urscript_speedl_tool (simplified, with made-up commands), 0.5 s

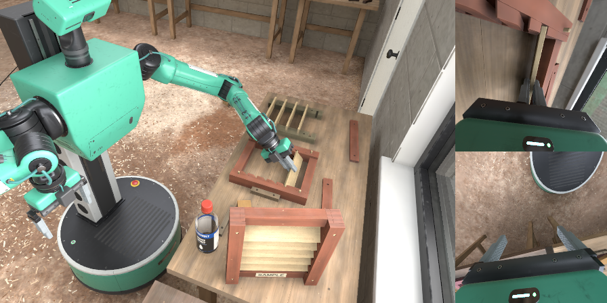R -374 655 466, 0 100 0, 48 0 87, 110. L 271 828 819, 65 71 -27, 66 -71 -26, 8. Base. Camera 859, 2 67 74, 100 -4 0

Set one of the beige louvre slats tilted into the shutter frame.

right: speedl(in_tool([0.000, 0.000, 0.000, 0.00, 0.00, 0.00]), a=5)
right: rq_move(0)
left: speedl(in_tool([0.000, 0.000, 0.005, 0.00, 0.00, 0.00]), a=5)
left: rq_move(202)
set_base([0.000, 0.000, 0.000])
